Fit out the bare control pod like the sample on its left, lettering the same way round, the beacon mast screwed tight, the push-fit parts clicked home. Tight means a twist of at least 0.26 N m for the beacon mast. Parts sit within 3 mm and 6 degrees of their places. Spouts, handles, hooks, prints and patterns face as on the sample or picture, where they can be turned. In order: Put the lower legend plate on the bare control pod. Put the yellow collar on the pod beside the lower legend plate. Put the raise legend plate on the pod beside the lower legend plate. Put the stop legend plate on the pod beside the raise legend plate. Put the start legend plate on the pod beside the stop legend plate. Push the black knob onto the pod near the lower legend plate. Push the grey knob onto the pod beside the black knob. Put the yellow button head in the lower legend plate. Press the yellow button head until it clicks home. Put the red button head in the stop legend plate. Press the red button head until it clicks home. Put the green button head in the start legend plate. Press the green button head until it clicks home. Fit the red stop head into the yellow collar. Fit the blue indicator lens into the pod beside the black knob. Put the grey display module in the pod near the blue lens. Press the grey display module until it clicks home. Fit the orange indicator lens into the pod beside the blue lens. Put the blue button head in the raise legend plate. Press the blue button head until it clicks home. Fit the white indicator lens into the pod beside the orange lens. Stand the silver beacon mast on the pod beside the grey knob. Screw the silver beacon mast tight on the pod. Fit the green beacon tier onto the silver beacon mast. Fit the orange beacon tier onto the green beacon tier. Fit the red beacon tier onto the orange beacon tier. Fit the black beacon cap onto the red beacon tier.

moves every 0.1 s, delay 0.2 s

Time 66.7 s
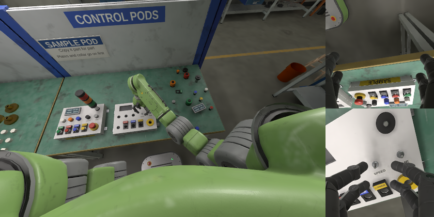C562 R469666338495599488595501469037t518474646i518526646m482526647r482474646e522616287 L355658239503595532400500510126t518574647i518426647m482426647r482574647e425622233 E490562

R552506541499531500500
R552506540499530501500
R551505541499530501500e519498518
R551505540499530501500
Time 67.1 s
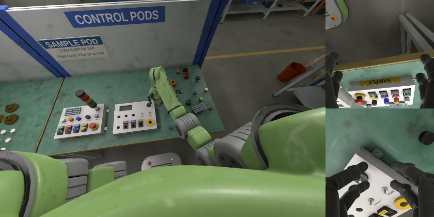C562 R490668355488599488572500431037t518474646i518526647m482526647r482474647e530618293 L355658239503595532400500510126t518574647i518426647m482426647r482574647e425622233 E490562

R551504541500531501500
R550504541500531501500
R550505541500529502500
R549506540501524501500
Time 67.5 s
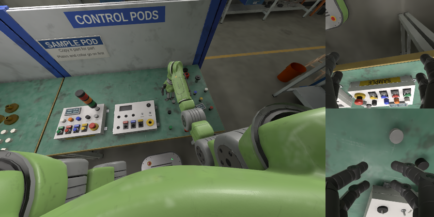C562 R510671372482598493536499407037t518474646i518526646m482526647r482474647e538617302 L355658238503595532400500510126t518574647i518426647m482426647r482574647e425622233 E490562

R545508538501518501500
R534510529501510500500
R523511518
R511507508
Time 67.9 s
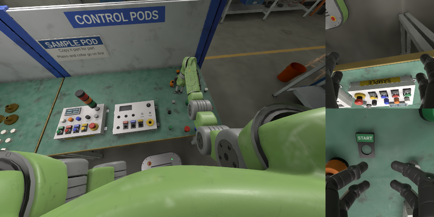C562 R530674389478598499501499400036t518474646i518526647m482526647r482474647e546614313 L355658238503595532400500510126t518574647i518426647m482426647r482574647e425622233 E490562

hold
R499499499501500500500
hold
R500501499t500497500i500503500m500503500r500497500
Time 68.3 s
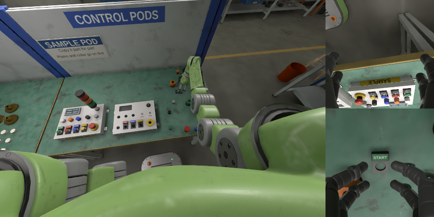C562 R536677395479598500498499400036t518474646i518526646m482526647r482474647e549611317 L355658238503595532400500510126t518574647i518426647m482426647r482574647e425622232 E490562

R500508499
R500515499i500502500
R499517498500499499500
R499515498
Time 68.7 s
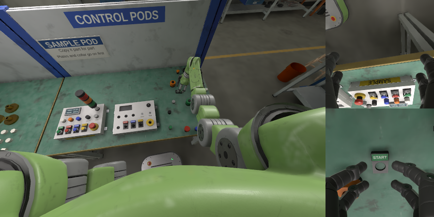C562 R536678395479598501497500400041t518472646i518528647m482528647r482472647e549611317 L355658238503595532400500510126t518574647i518426647m482426647r482574647e425622233 E490562

R500509498
R501503499501500500500
hold
hold
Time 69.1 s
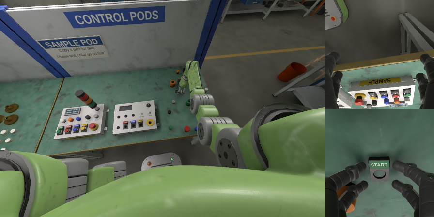C562 R535684394479598500498500400042t518471646i518529647m482529647r482471647e548612318 L355658238503595532400500510126t518574647i518426647m482426647r482574647e425622233 E490562

Rt500502500i500497500m500497500r500503500
Rt500508500i500492500m500491500r500508500
Rt500503500i500498500m500498500r500502500
Rt500504499i500493498m500493498r500507498
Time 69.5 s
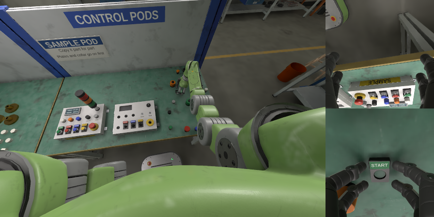C562 R535684394479598501498500400039t518472646i518527647m482527647r482472647e548612317 L355658238503595532400500510126t518574647i518426647m482426647r482574647e425622233 E490562

Rt500507498i500488497m500489497r500512497
Rt500510497i500485496m500486496r500514496
R500497498i500488496
R497488496t500511497i500487496m500494498r500506498
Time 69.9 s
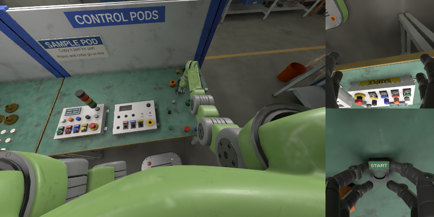C562 R535684394479598501498500400030t518476646i518522646m482517645r482483645e548612317 L355658238503595532400500510126t518574647i518426647m482426647r482574647e425622233 E490562

R491478492
R477471482500497500500r500501500
R464471472500494500500
R454476465500486499500
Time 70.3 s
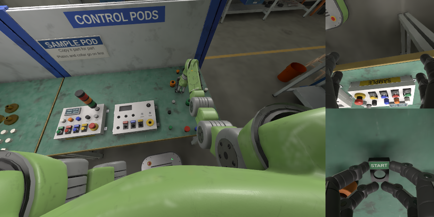C562 R533678392480598501498501400029t518477646i518522646m482509642r482491642e547613315 L355658238503595532400500510126t518574647i518426647m482426647r482574647e425622232 E490562

R450483463499479499500
R448488462499474499500
R447492462499472499500
R447494461500471498500
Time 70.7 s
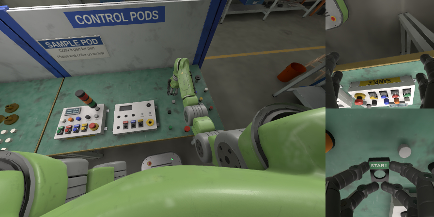C562 R514669378481598497521501402029t518477646i518522646m482509642r482491642e540617306 L355658238503595532400500510126t518574647i518426647m482426647r482574647e425622233 E490562

R447495461500471498500
R447496460500471499500
R447496461500471499500
R448496461501472499500
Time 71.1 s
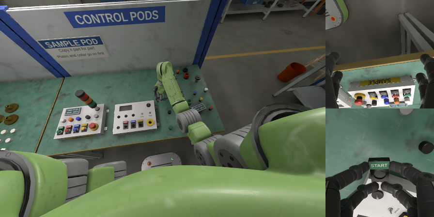C562 R492667362487599491558500419029t518477646i518522646m482509642r482491642e531617298 L355658238503595532400500510126t518574647i518426647m482426647r482574647e425622233 E490562

R448495461501472500500
R449495461501472500500
R448494461501472500500
R449495461501472500500
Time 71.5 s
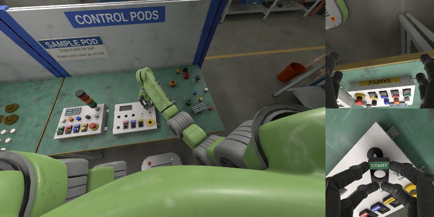C562 R470666346493599489586500449029t518477646i518522646m482509642r482491642e522615293 L355658239503595532400500510126t518574647i518426647m482426647r482574647e425622233 E490562

R449496461501472500500
R448497461502472500500
R448498461502474501500
R450501462501480501500
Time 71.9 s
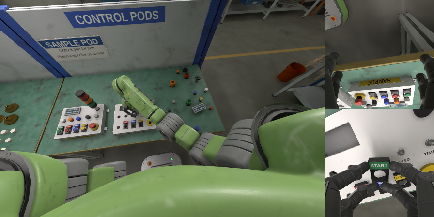C562 R448664330499599489599499487029t518477646i518522646m482509642r482491642e510612289 L355658239503595532400500510126t518574647i518426647m482426647r482574647e425622233 E490562

R454505465500487501500
R465510473500493501500
R479512483
R491509492
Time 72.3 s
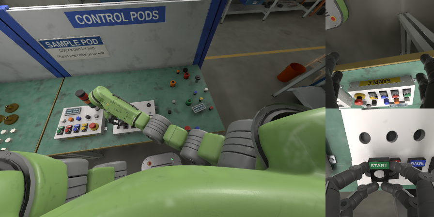C562 R428666315502599490599499514029t518477646i518522646m482509642r482491642e497607285 L355658239503595532400500510126t518574647i518426647m482426647r482574647e426622233 E490562

hold
hold
hold
hold
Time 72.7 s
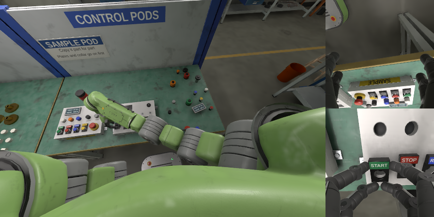C562 R424669312502600490599500514029t518477646i518522646m482509642r482491642e493606284 L355658239503595532400500510126t518574647i518426647m482426647r482574647e426622233 E490562

hold
R502499500
hold
R502499500
hold
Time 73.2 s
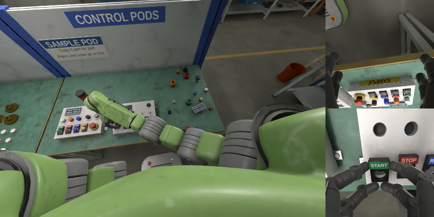C562 R424669312502600490599500514029t518477646i518522646m482509642r482491642e493606284 L355658239503595532400500510126t518574647i518426647m482426647r482574647e426622233 E490562

hold
R502502499
R503505498
R503507497500501500500
R502506498
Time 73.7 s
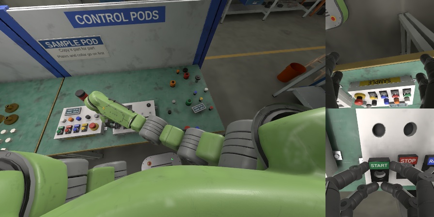C562 R425669312501600490599500514029t518477646i518522646m482509642r482491642e493607284 L355658239503595532400500510126t518574647i518426647m482426647r482574647e426622233 E490562

R501504499
hold
hold
hold
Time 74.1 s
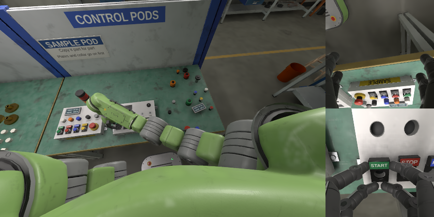C562 R425672312502600490599500513029t518477646i518522646m482509642r482491642e493608284 L355658239503595532400500510126t518574647i518426647m482426647r482574647e426622233 E490562

Rt500505499i500493498
R501498499t499500500i500499500
Rt500499500i500501500m500501500r500499500
R501499499t500499500i500502500m500502500r500498500
Rt500498499m500503500r500497500
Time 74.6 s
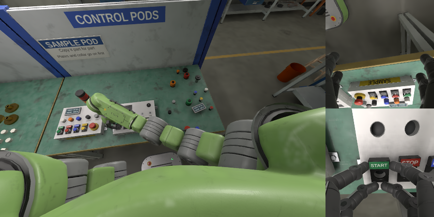C562 R425672312502600490599500513031t518476647i518523646m482509642r482491642e493608284 L355658239503595532400500510126t518574647i518426647m482426647r482574647e426622233 E490562

R503497500t500497500i500502500m500504501r500496501
R508487501i500502500
R517479502500501500500t501500500i500501500m500510502r500490502
R536480506501508500500t500501500m500511503r500489503
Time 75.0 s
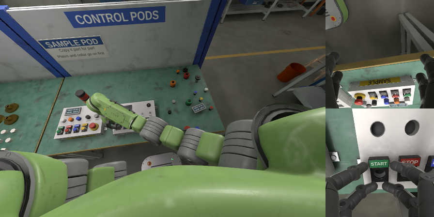C562 R425671312502600490599500513035t518474646i518525646m482512642r482488643e494608284 L355658239503595532400500510126t518574647i518426647m482426647r482574647e426622233 E490562

R556487509501517500500t500501500m500510503r500490503
R567496511501527500500m500507502r500494502
R570502513502533499500
R569506515502536498500r500498500
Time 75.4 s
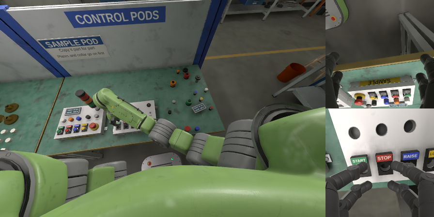C562 R438664314499600491600501502037t518473646i518526646m482522646r482477646e506612282 L355659239503595532400500510126t518574647i518426647m482426647r482574647e426622233 E490562

R568507516502536498500
R567509518502536497500
R567510520501537497500m500501500
R565510523501537497500e527507489
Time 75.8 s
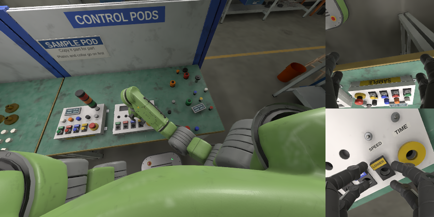C562 R465665321496600495589502455036t518474646i518526646m482526646r482474646e525621276 L355658239503595532400500510126t518574647i518426647m482426647r482574647e425622233 E490562

R564510526501536497500e522505493
R560511531501532497500e514504500
R554513534501527497500
R540515528501517497500
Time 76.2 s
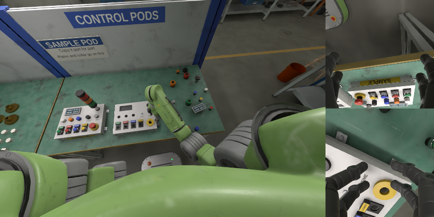C562 R492669331497600499555500417037t518474646i518526646m482526646r482474646e538625271 L355659239503595532400500510126t518574647i518426647m482426647r482574647e425622233 E490562

R526516519501508498500
R513511509
R505504502
hold
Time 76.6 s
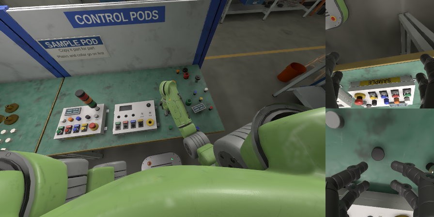C562 R508675342500600500532500405037t518474646i518526646m482527646r482474646e540627273 L355658239503595532400500510126t518574647i518426647m482426647r482574647e425622233 E490562

hold
R501508500
R501517500
R502520499
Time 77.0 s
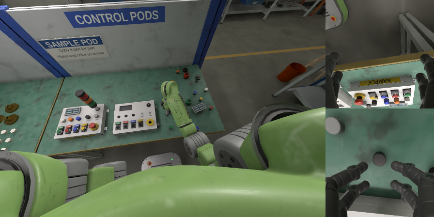C562 R510676343500600500531500405037t518474646i518526646m482527646r482474646e541627273 L355658239503595532400500510126t518574647i518426647m482426647r482574647e425622233 E490562

R502517499
R501510499
hold
hold
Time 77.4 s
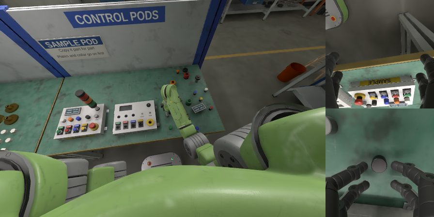C562 R510683343500600500531500405037t518474646i518526646m482527646r482474646e541629273 L355658239503595532400500510126t518574647i518426647m482426647r482574647e425622233 E490562

hold
Rt500505500i500495500m500495500r500505500
Rt500511500i500489500m500489500r500511500
Rt500511500i500489500m500488500r500511500
Rt500508498i500488497m500488497r500512497
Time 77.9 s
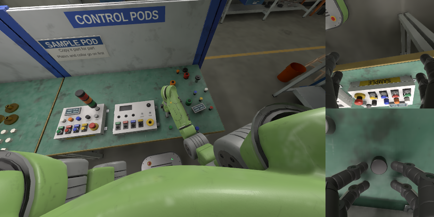C562 R510684343500600500531500405034t518475646i518525646m482526646r482475646e541630273 L355658239503595532400500510126t518574647i518426647m482426647r482574647e425622233 E490562

Rt500518491i500471486m500475487r500526487
Rt500529483i500458473m500464476r500536476
R500494500t500528485i500460476m500474483r500526483
R497483499t500530485i500458475m500474484r500526484
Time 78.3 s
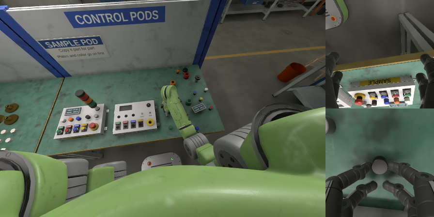C562 R510684343500600500531500405021t518482646i518519647m482508642r482492642e541630273 L355658239503595532400500510126t518574647i518426647m482426647r482574647e425622233 E490562

R488473498t500530484i500456473m500473483r500527483
R473466495500502500500
R459467494500504500500
R449474492500506500500i500458474m500474483
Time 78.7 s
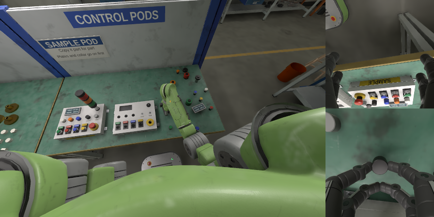C562 R507678342500600500531500405019t518483646i518518646m482505641r482495641e540628273 L355658239503595532400500510126t518574647i518426647m482426647r482574647e425622233 E490562

R444483491499507500500t500529485i500458475r500526484
R441488491499507500500
R442491491500507501500i500459476m500475485r500525484
R444493492500506501500
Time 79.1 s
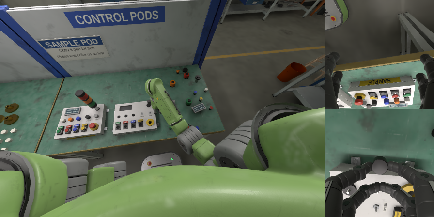C562 R488668339501600500524500403019t518483646i518518646m482505641r482495641e532623279 L355658239503595532400500510126t518574647i518426647m482426647r482574647e425622233 E490562

R453497493500505501500t500528486
R466501494
R481504496t500527486i500460477m500476485r500524485
R493502498r500523485
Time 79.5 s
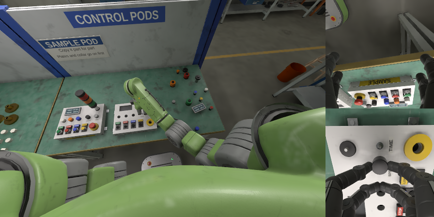C562 R465665336501600500515500401019t518483646i518518646m482505641r482495641e519620284 L355658239503595532400500510126t518574647i518426647m482426647r482574647e425622233 E490562

Rt500527487i500461478m500477486
hold
hold
R502504501500500501500
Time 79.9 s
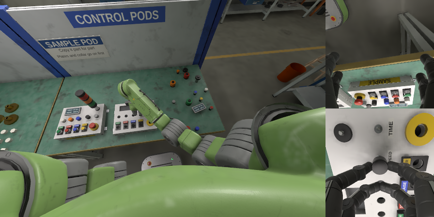C562 R459666335501600500514500401019t518483646i518518646m482505642r482495641e516620285 L355658239503595532400500510126t518574647i518426647m482426647r482574647e425622233 E490562

R502508501
R502509500t500526487r500522486
R501506500
R501505500
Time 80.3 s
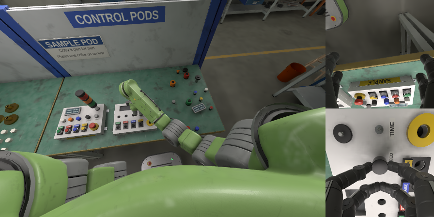C562 R459668335500600500514500401019t518483646i518518646m482505642r482495641e516621285 L355658239503595532400500510126t518574647i518426647m482426647r482574647e425622233 E490562

R501505499
hold
hold
R501501500
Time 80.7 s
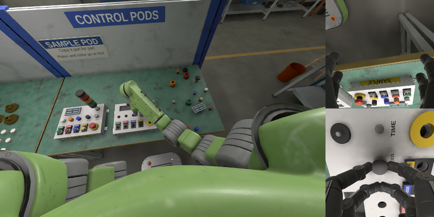C562 R459670336500600500514500401020t518483646i518518646m482505642r482495641e516621285 L355658239503595532400500510126t518574647i518426647m482426647r482574647e425622233 E490562

hold
R502500500
R502504499
R502509499
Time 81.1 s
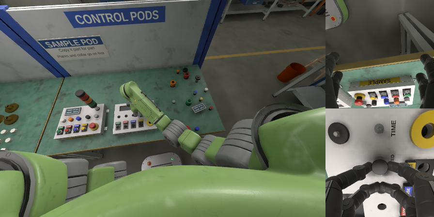C562 R459671335500600500514500401019t518483646i518518646m482505642r482495641e517622285 L355658239503595532400500510126t518574647i518426647m482426647r482574647e425622233 E490562

R503514499t501526487i499462479m500478486
R504517499499500499500
R505519498t500527487i500461479m500477486r500523486
R505522498498500499500t500528486i500459477m500475484r500525484
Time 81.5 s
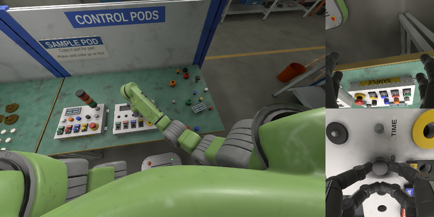C562 R459672336499600500514501401020t518483645i518519646m482505641r482495641e517623285 L355658239503595532400500510126t518574647i518426647m482426647r482574647e425622234 E490562

R505519498498500499500
Ri500458477m500474483r500526483
R504516498t500528485i500458476r500526482
hold
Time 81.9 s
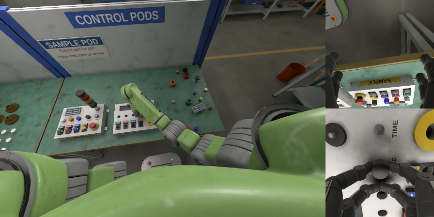C562 R459674336501600500514500401019t518484645i518519645m482505641r482495641e516623286 L355658239503595533400500510126t518574647i518426647m482426647r482574647e425622234 E490562

R504515498t500522490i500466484m500479488r500521488
R502508498499500502500t500508498i500487497m500492497r500508497
R501502499500500502500t500499500i500500501m500501500r500499500
R500501500t500499500i500501501
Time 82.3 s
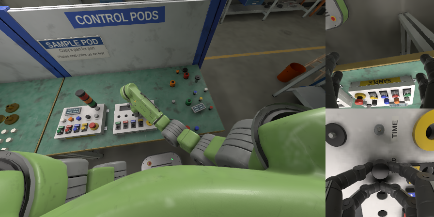C562 R459674336502600500514500401019t518484645i518519645m482505642r482495642e515622286 L355658239503595533400500510126t518574647i518426647m482426647r482574647e425622234 E490562

R501501500t500499500i500501500m500501499r500499499
R501500499t500498500i500501500m500501500r500499500
R502498499t500494500i500504500m500508501r500492501
R505489501t500492501i500507501m500514503r500486503
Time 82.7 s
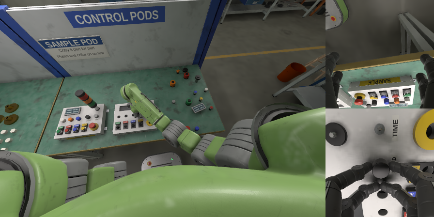C562 R459674336500600500514500401024t518481645i518522646m482507642r482493642e516623285 L355658239503595532400500510126t518574647i518426647m482426647r482574647e425622233 E490562

R511479504500500501500t500495501m500514504r500485504
R526476512500500502500i500502501m500511503r500489503
R542479520500500504500i500499500
R553487526499500506500m500504501r500497501
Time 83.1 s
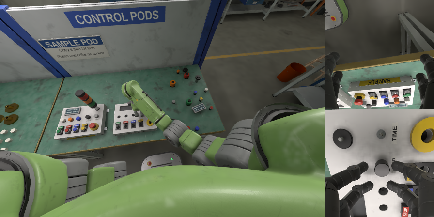C562 R462668337499600500514500401038t518474646i518528647m482521645r482479645e518622285 L355658239503595532400500510126t518574647i518426647m482426647r482574647e426622233 E490562

R557495528499500507500r500498500
R558502528499500507500
R557505528499499507500r500499500
R557508528499500508500
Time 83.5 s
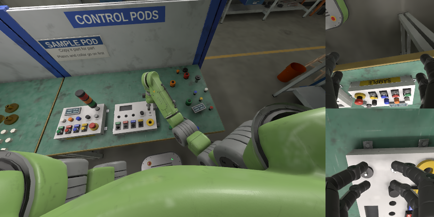C562 R483664348490600499514501401037t518474646i518527647m482526647r482475646e528622286 L355658239503595532400500510126t518574647i518426647m482426647r482574647e425622233 E490562

R556510528499500508500
R554513527499500506500
R550516524500500505500
R536519517
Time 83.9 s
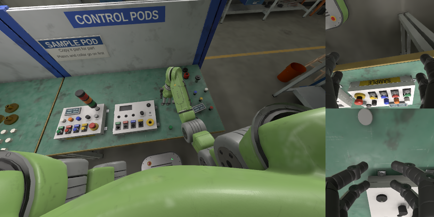C562 R506668360479598497514500401036t518474646i518527646m482526647r482474646e538624289 L355658239503595532400500510126t518574647i518426647m482426647r482574647e425622233 E490562

R522518509
R509511503
R503504500
hold
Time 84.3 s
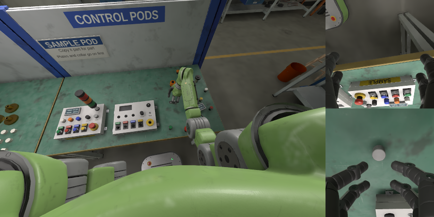C562 R519675366475597496514500401036t518474646i518527646m482526647r482474646e543625293 L355658238503595532400500510126t518574647i518426647m482426647r482574647e425622233 E490562

hold
hold
hold
R501507500
R500515500
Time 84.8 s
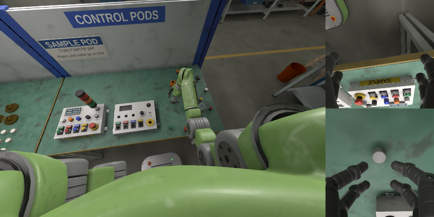C562 R519676367476597497514500401036t518474646i518527646m482526647r482474646e544625293 L355658238503595532400500510126t518574647i518426647m482426647r482574647e425622233 E490562

R500519499
R501516499500500500500
R501510499
R501503500500500500500
